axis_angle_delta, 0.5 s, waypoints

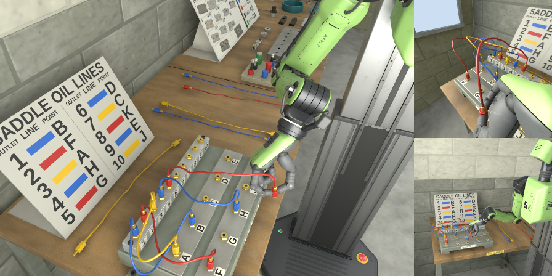R 384 -239 158, 34 37 -87, 44 -87 -20, 2, tips 18 34 106, 19 58 108, 7 44 63, -10 42 56. Base. Camera 860 -228 706, -71 -26 -65, -36 93 3

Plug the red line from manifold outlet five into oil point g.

position: 6.8 -2.0 -4.4; rotation: 0.01 -0.95 0.31 11.8; gripper: 0.0; thumb: 0.2 1.9 -1.1; index: 0.3 -1.9 -1.3; middle: 0.0 0.0 0.0; ring: 0.0 -0.1 0.0
base: 0.0 0.0 0.1
